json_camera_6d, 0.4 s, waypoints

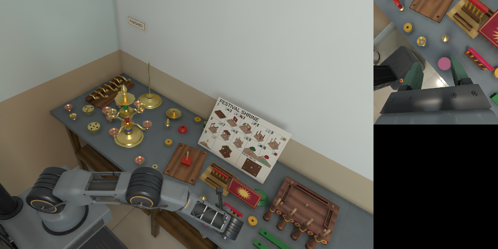R 97 357 1021, -28 5 96, 94 -16 29, 61. Base. Camera 1879, 9 -71 -70
{"arm": {"position": [0.097, 0.357, 1.021], "rotation": [-0.171, -0.985, -0.003, 0.943, -0.165, 0.288], "gripper": 0.061}, "base": [0.000, 0.000, 0.000]}

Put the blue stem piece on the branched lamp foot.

{"arm": {"position": [0.146, 0.412, 1.038], "rotation": [0.137, -0.985, -0.107, 0.990, 0.140, -0.018], "gripper": 0.061}, "base": [0.000, 0.000, 0.000]}
